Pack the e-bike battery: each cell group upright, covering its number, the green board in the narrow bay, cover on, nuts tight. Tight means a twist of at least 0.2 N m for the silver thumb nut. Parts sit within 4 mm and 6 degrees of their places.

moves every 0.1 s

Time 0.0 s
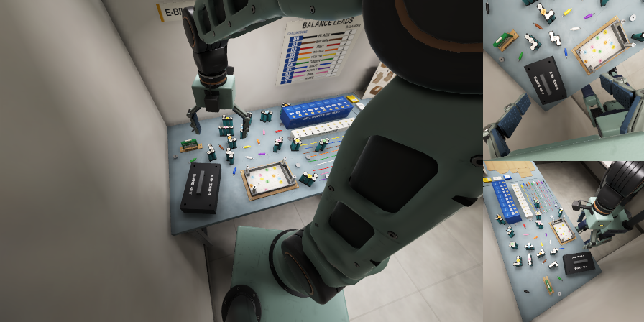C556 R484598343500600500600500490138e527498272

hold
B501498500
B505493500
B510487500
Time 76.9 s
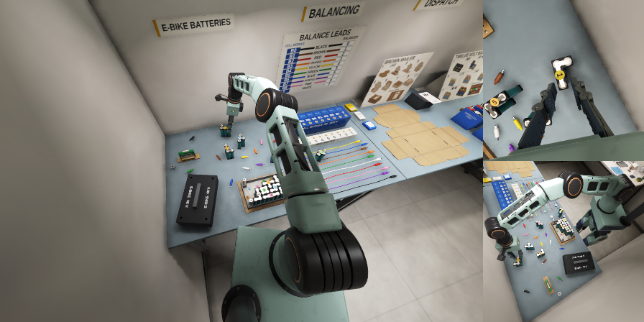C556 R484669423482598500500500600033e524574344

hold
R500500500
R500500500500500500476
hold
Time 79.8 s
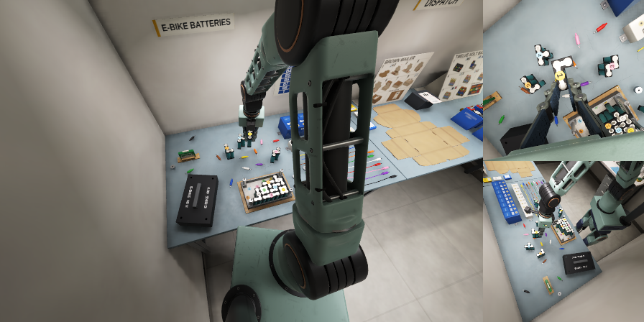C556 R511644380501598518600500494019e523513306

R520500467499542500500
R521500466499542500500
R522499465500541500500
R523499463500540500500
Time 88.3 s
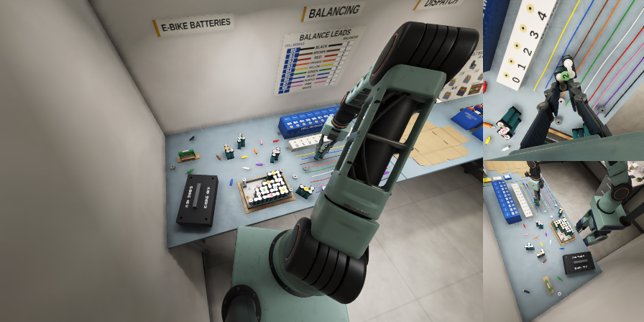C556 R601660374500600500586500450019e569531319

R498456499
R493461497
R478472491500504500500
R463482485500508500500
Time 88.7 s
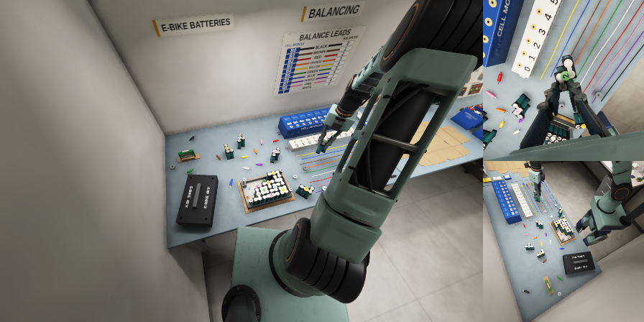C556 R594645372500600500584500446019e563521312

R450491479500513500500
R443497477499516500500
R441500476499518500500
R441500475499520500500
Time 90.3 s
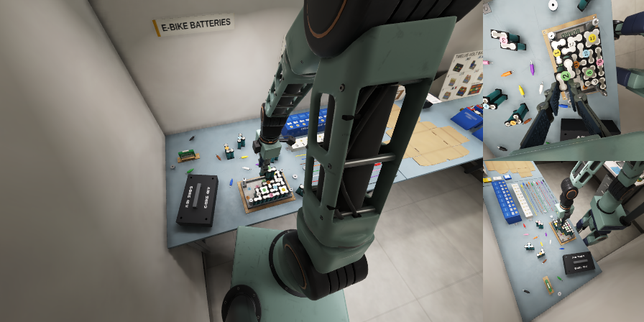C556 R524649342500600499527499404019e526505294

hold
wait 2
R500500500
R500502500
R500504500
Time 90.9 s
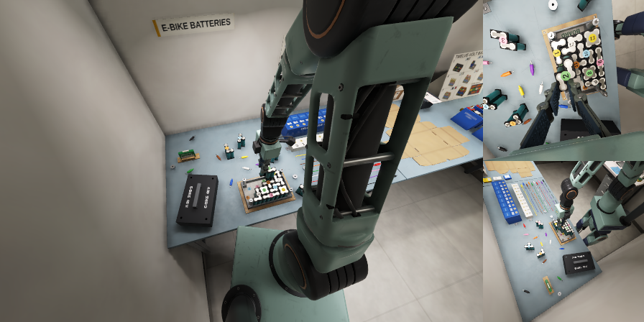C556 R524649342500600499527499404019e526506295

R499505500
R499505500
R500505500
R500506500
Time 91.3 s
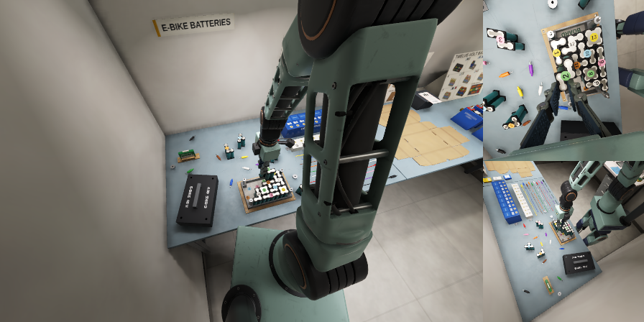C556 R524652343500600499527499404019e526507297

R500506500
R500505500
R500504500
R500505500
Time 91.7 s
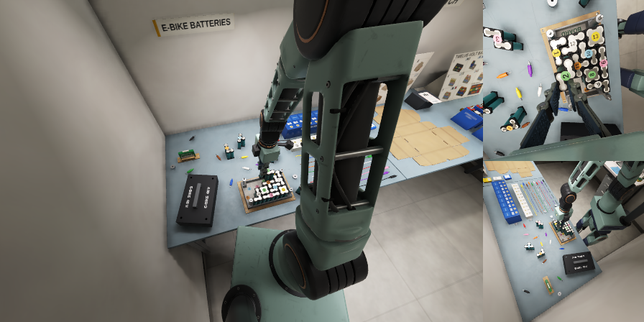C556 R524654343500600499527499404019e525508299

R500505500
R500505500
R500505500
R500505500
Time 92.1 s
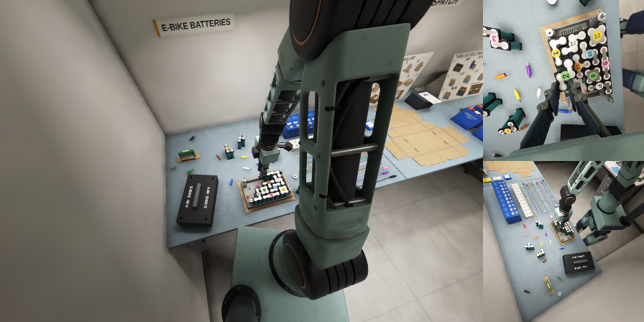C556 R524657343500600499527499404019e525509301

R500505500
R500505500
R500505500
R500505500
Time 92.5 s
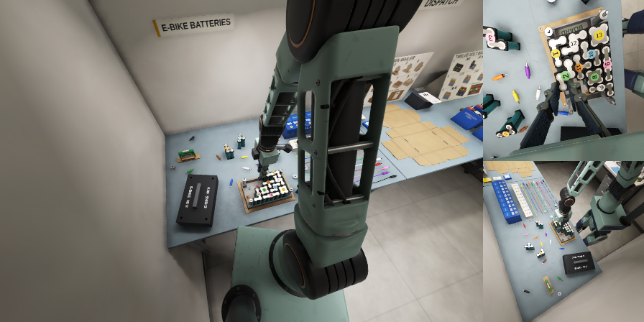C556 R524659343500600499527499404019e525511303

R500505500
R500505500
R500505500
R500505500
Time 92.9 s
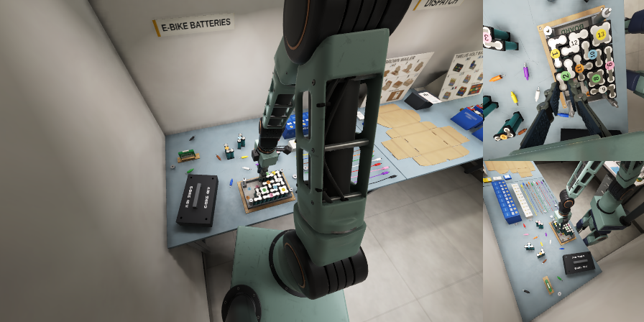C556 R524662343500600499527499404019e525512305

R500505500
R500505500
R501505500
R501505500
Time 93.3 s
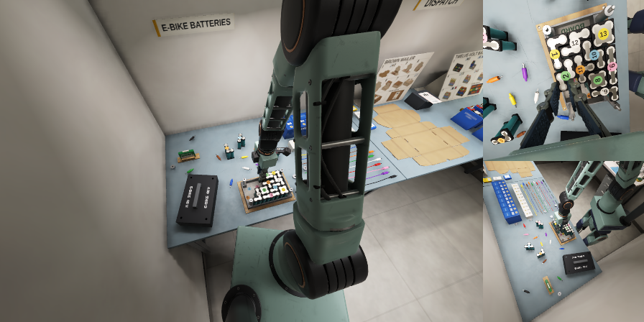C556 R524665343500600499527499404019e524514308

R500505500
R500505500
R500505500
R500505500
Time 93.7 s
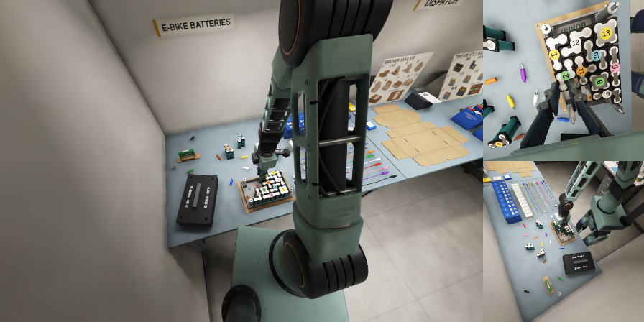C556 R524667343500600499527499404019e524515310

R500504500
R500503500
hold
hold
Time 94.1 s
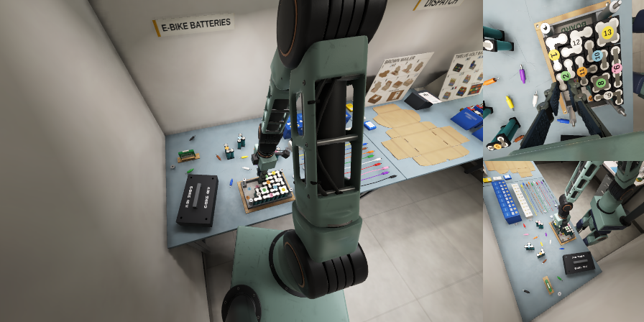C556 R524668343500600499527499404019e524516311

R500500500500500500510
R500500500500500500505
hold
hold
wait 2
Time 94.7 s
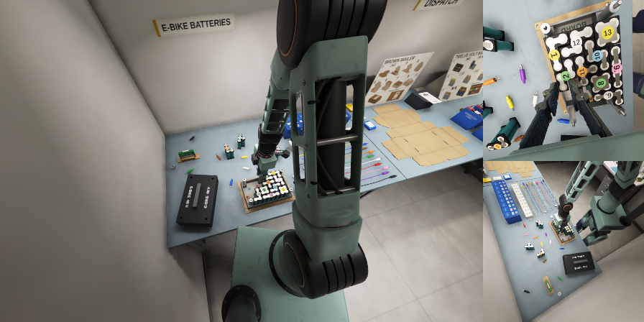C556 R524668343500600499527499404024e524516311

R500493500
R500485500
R501476501500498500500
R503470504500493500530e510483478
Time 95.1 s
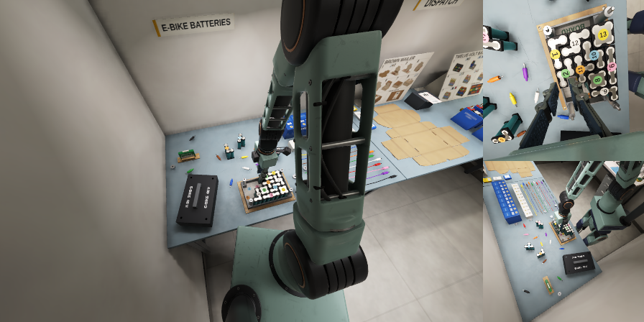C556 R524662343500600499528499404024e525512306

R509475514500483500500e516489486
R516484525500474500500
R522493534500466500500
R525498539500461500500
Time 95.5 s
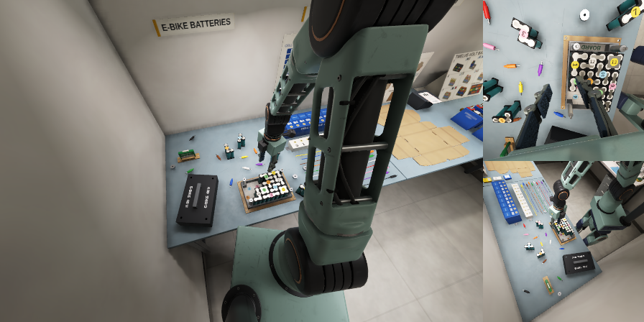C556 R530654353500600500561500421054e533511304

R526501541500460500500
R526502542500460500500
R524503537501466500500
R521504532501472500500
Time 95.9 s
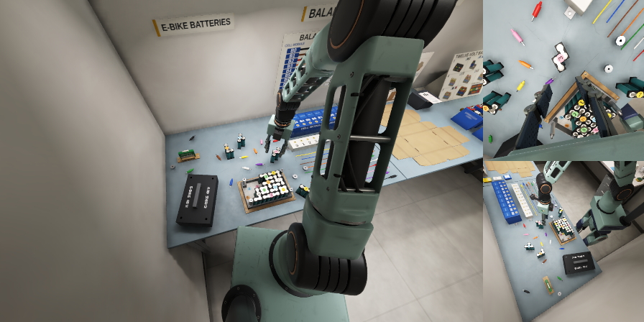C556 R541655370500600499594500466054e543518313

R516509525501481500500
R512515519501490500500
R506515510
R502511503
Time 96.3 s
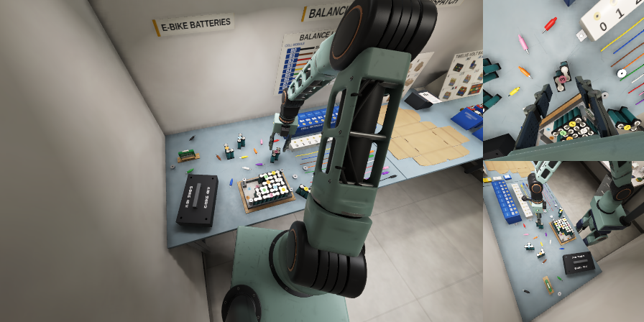C556 R547660378499600499599501485054e548524320

R500506500
hold
hold
hold
hold
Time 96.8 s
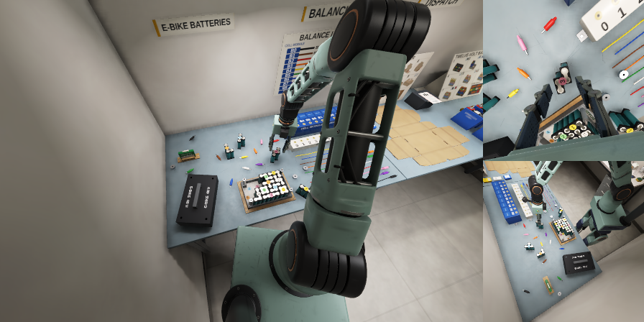C556 R547661378500600500599500484054e548525321

R499504500
R499508500
R500513500
R500516500
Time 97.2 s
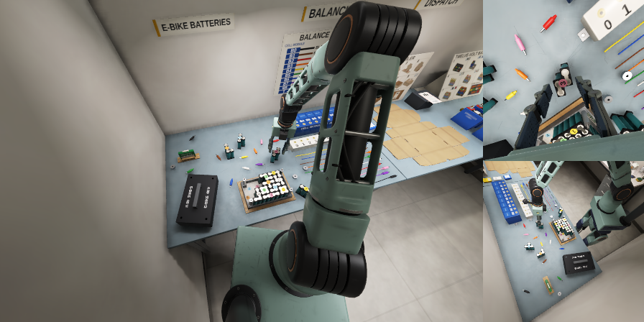C556 R546666378500600500599500484054e548527322

R500513500
R500509500500501499500
hold
R499501500500500500500
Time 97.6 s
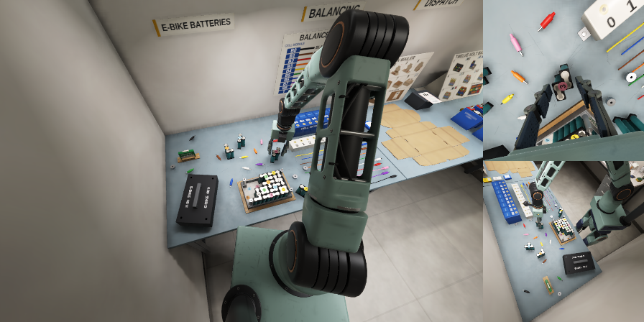C556 R546669378500600500599500484054e548529325

hold
R500500500500500500474
hold
hold
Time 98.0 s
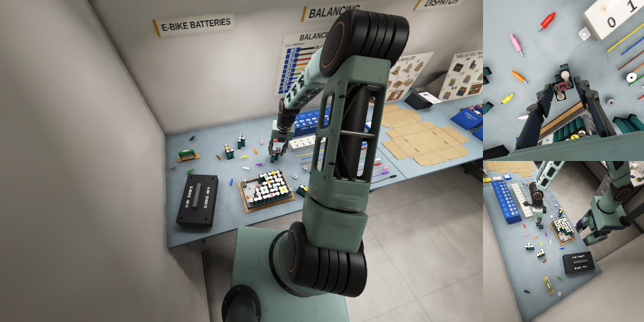C556 R546669378500600500599500484042e548529325

hold
hold
hold
hold
hold
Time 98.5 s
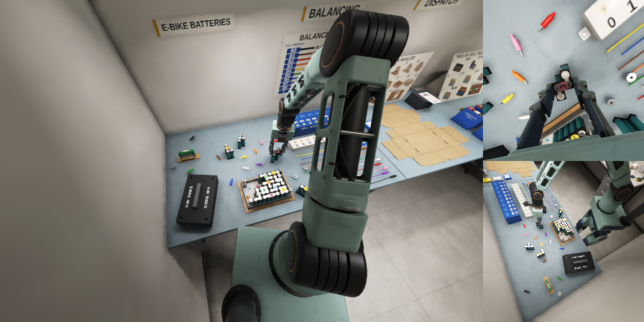C556 R546669378500600500599500484040e548529325

R500493500
R500484500
R500470500
R500459499
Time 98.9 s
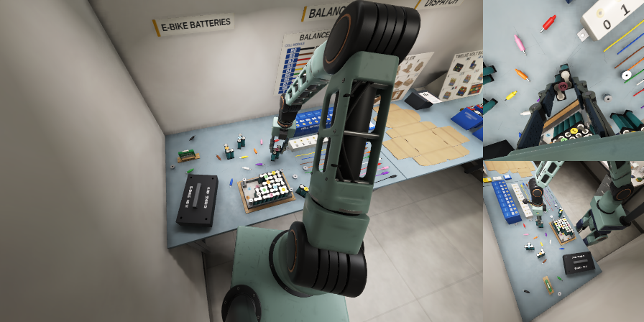C556 R546664378500600500599500484040e547525321

R499456498
R497461495500502500500
R490471485500509500500
R481482473500518500500
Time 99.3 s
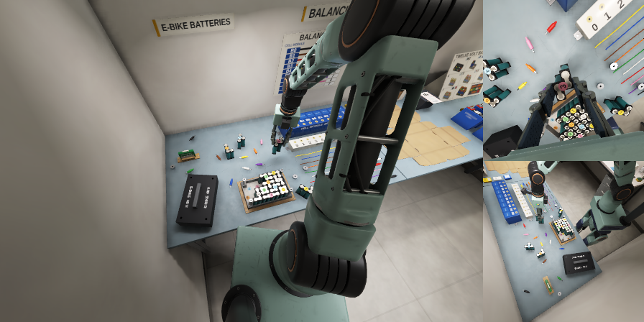C556 R544646375500600500598500478040e545515311

R474491463499530500500
R470497458499539500500
R469500456499543500500
R470500457500543500500
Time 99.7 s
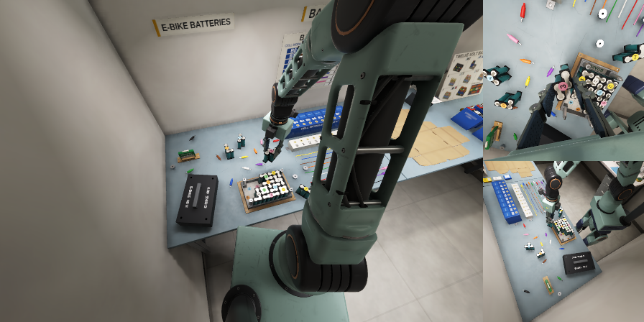C556 R532644358501600500573500432040e535508300

R473499460500538500500
R477500465499531500500
R481504472499523501500
R486508479499515501500
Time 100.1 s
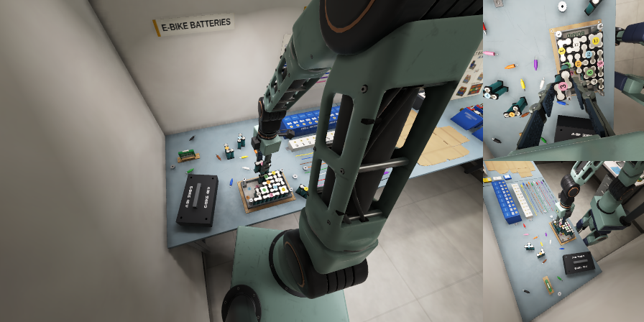C556 R523644344501600500536500407040e529504291

R491509487499507500500
R496509494
R498506499500500500500
hold
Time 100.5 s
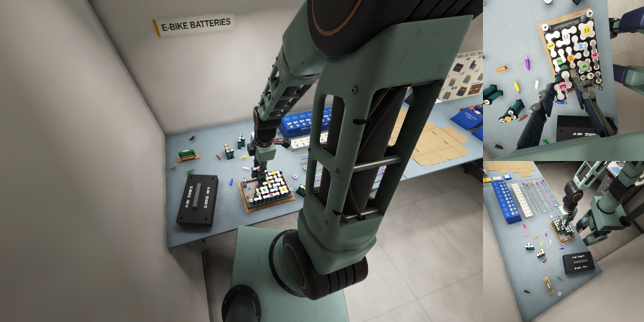C556 R519648339501600499527499404040e527505292

hold
hold
hold
R500502500
R500505499
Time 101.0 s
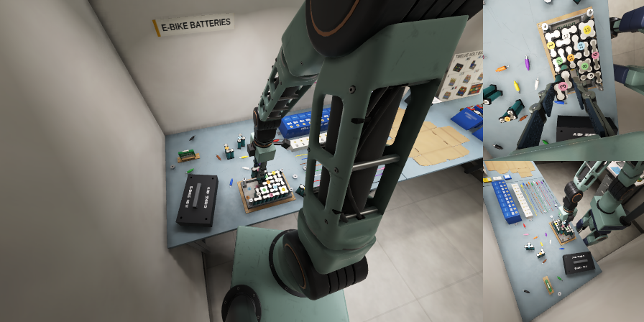C556 R519649339501600499527499404040e527505293

R500507499
R500508500
R500509500
R500510500
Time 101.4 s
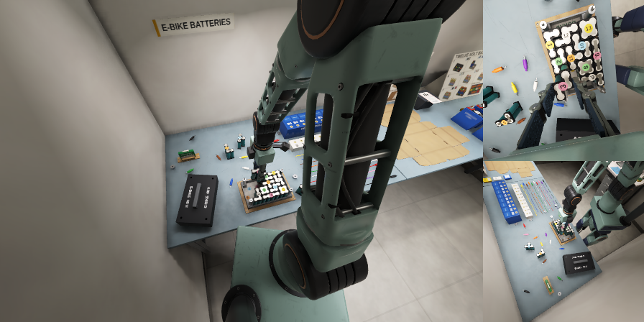C556 R519653339501600499527499404040e526506296

R500514500
R500518499
R500516500
R500513500
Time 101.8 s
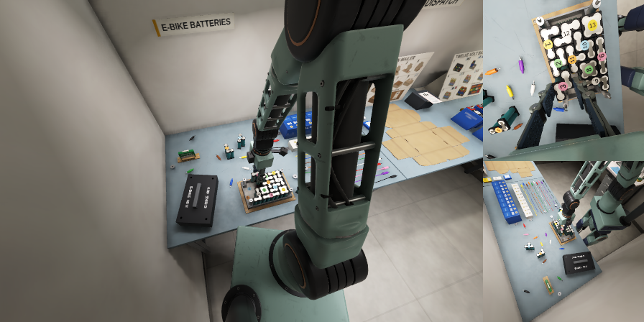C556 R519660339501600499527499404040e524510302

R500511500
R499510500
R499512500
R500512501
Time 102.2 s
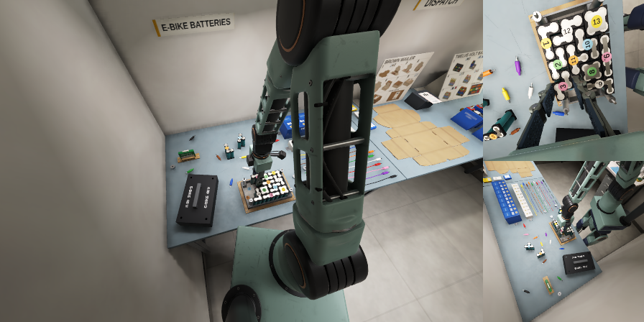C556 R519665339501600499527499404040e523513307

R501510500
R500507500
hold
hold
hold
